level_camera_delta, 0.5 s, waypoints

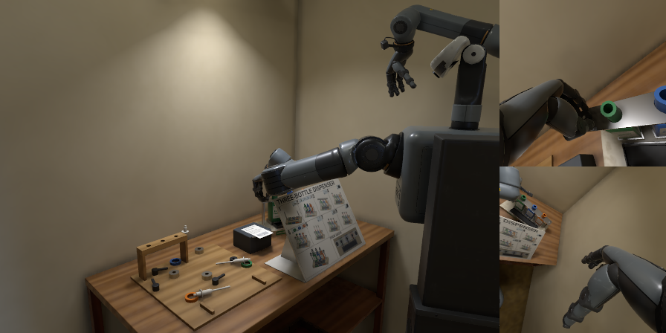R 541 12 1250, 36 92 -18, -11 23 97, 96, tips 17 -13 122, 29 106 123, 6 107 125, -18 107 121. L 60 488 1501, -1 100 0, 69 1 -72, 18, tips 22 -30 123, 25 -65 124, 6 -64 124, -14 -43 57. Base. Camera 653, 0 23 97, 100 1 0

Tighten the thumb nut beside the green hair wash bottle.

R500500501t500500500i500500500m500500500r500500500 L499499501500504500486t497475490i499514495m500512495r500500500 B500500500
